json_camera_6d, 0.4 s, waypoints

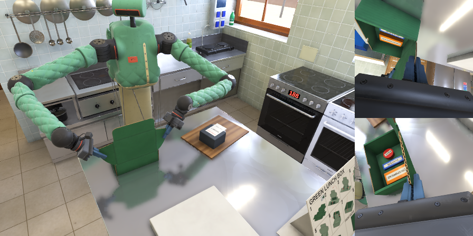R -356 183 1106, 68 47 56, 25 57 -79, 2. L -74 96 1236, -55 84 0, 67 44 -60, 2. Base. Camera 938, 1 -82 -57
{"right": {"position": [-0.356, 0.183, 1.106], "rotation": [0.687, -0.676, -0.267, 0.251, 0.565, -0.786], "gripper": 0.002}, "left": {"position": [-0.074, 0.096, 1.236], "rotation": [0.503, 0.324, 0.801, 0.671, 0.439, -0.598], "gripper": 0.002}, "base": [0.000, 0.000, 0.000]}

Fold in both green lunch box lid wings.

{"right": {"position": [-0.357, 0.168, 1.130], "rotation": [0.683, -0.491, -0.540, -0.243, 0.545, -0.802], "gripper": 0.000}, "left": {"position": [-0.099, 0.089, 1.250], "rotation": [0.213, 0.227, 0.950, 0.948, 0.186, -0.257], "gripper": 0.000}, "base": [0.000, 0.000, 0.001]}
